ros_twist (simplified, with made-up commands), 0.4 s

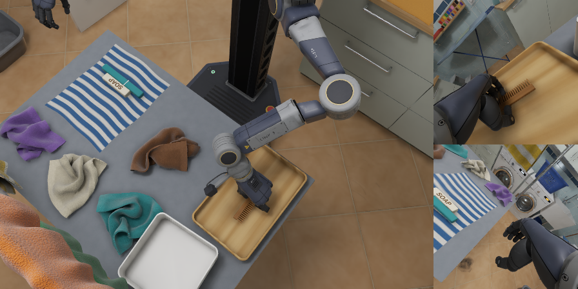R 419 -413 133, 0 0 -100, 98 17 0, 50, tips 15 15 125, 21 79 125, 4 79 125, -12 80 122, -27 82 109. L 498 419 9, 0 1 -100, -1 -100 -1, 14, tips 17 -26 107, 18 -66 108, 6 -44 65, -9 -41 58, -21 -40 53. Base. Camera 766 494 1099, -30 -23 -93, -61 79 0

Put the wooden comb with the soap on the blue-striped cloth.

right_twist: {linear: {x: 0.000, y: 0.000, z: 0.000}, angular: {x: 0.00, y: 0.00, z: 0.00}}
right_gripper: {position: 0.049}
right_thumb: {thumb_x: 0.000, thumb_y: 0.000, thumb_z: 0.000}
right_index: {index_x: 0.000, index_y: 0.000, index_z: 0.000}
right_middle: {middle_x: 0.000, middle_y: 0.000, middle_z: 0.000}
right_ring: {ring_x: 0.000, ring_y: 0.000, ring_z: 0.000}
right_little: {little_x: 0.000, little_y: 0.000, little_z: 0.000}
left_twist: {linear: {x: 0.001, y: -0.001, z: 0.031}, angular: {x: 0.00, y: 0.00, z: 0.00}}
left_gripper: {position: 0.000}
left_thumb: {thumb_x: 0.000, thumb_y: 0.000, thumb_z: 0.000}
left_index: {index_x: 0.000, index_y: 0.000, index_z: 0.000}
left_middle: {middle_x: 0.000, middle_y: 0.000, middle_z: 0.000}
left_ring: {ring_x: -0.002, ring_y: -0.004, ring_z: -0.003}
left_little: {little_x: 0.000, little_y: 0.000, little_z: 0.000}
cmd_vel: {linear: {x: 0.000, y: 0.000}, angular: {z: 0.000}}
